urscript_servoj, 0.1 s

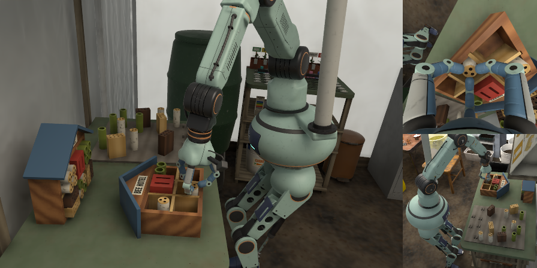R joints -50 41 97 -13 37 52, 335 401 86, 4 -2 -100, 99 13 4, 23, tips 0 -20 132, 17 10 132, -17 9 133. Torso joints 286. Base. Camera 407 1110 581, -11 -90 -43, -99 9 7
servoj([-0.8649, 0.7097, 1.6976, -0.2304, 0.6489, 0.9121])
rq_move(213)
set_thumb([0.000, -0.020, 0.132])
set_index([0.017, 0.010, 0.132])
set_middle([-0.017, 0.009, 0.133])
set_torso([0.286])
set_base([0.000, 0.000, 0.0000])

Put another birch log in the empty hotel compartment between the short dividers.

servoj([-0.8649, 0.7100, 1.6988, -0.2306, 0.6475, 0.9115])
rq_move(202)
set_thumb([0.000, -0.024, 0.132])
set_index([0.020, 0.011, 0.132])
set_middle([-0.020, 0.011, 0.133])
set_base([0.000, 0.000, 0.0001])
